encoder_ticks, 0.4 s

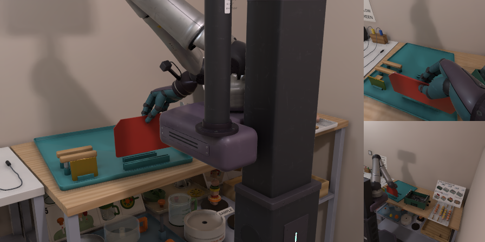R joints -38 51 -55 146 135 79 -104, 396 51 168, 15 52 -84, 99 -13 10, 0, tips 15 40 124, 23 55 125, 6 53 126, -10 42 56, -22 42 51. Torso joints 757. Base. Camera -650 666 520, 78 -56 -29, -59 -81 -1
1620,2631,1421,3710,3586,2942,861,0,15,40,124,23,55,125,6,53,126,-10,42,56,-22,42,51,757,0,0,2048

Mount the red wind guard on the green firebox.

1650,2483,1225,3582,3254,2884,1025,0,17,57,118,22,47,122,5,42,120,-11,44,55,-22,42,51,758,0,0,2048
